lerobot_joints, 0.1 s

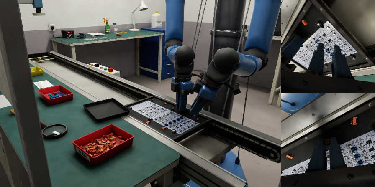R joints -39 1 101 0 -103 67, 362 13 804, 0 0 -100, 47 88 0, 13. L joints -1 4 103 27 -109 -55, 438 113 853, -8 -42 -90, 90 36 -25, 20. Torso joints 692. Base. Camera 1154 443 1215, -72 -59 -37, -64 77 0
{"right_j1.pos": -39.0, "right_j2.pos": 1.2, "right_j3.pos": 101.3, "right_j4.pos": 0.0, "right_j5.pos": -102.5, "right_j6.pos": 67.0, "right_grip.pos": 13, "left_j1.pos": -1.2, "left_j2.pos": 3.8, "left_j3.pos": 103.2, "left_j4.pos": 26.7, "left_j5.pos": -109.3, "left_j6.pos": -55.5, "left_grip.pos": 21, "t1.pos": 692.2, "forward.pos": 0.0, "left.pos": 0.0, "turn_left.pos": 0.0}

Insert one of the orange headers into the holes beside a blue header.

{"right_j1.pos": -36.7, "right_j2.pos": -0.3, "right_j3.pos": 105.2, "right_j4.pos": 2.4, "right_j5.pos": -102.6, "right_j6.pos": 69.8, "right_grip.pos": 0, "left_j1.pos": -2.9, "left_j2.pos": 3.1, "left_j3.pos": 103.1, "left_j4.pos": 28.3, "left_j5.pos": -107.8, "left_j6.pos": -36.4, "left_grip.pos": 21, "t1.pos": 692.2, "forward.pos": 0.0, "left.pos": 0.1, "turn_left.pos": 0.0}
